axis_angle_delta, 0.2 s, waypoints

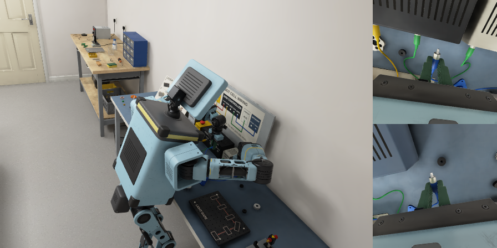R 469 -163 87, 0 0 -100, 1 -100 0, 13. L 465 114 106, 1 2 -100, 0 -100 -2, 13. Base. Camera -495 -1038 1156, 45 73 -52, 88 -46 12

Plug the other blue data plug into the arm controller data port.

right position: 0.3 3.5 -1.4; rotation: -0.14 0.23 0.96 0.1; gripper: 0.0
left position: 0.3 0.1 -2.6; gripper: 0.0
base: 0.0 0.0 0.0
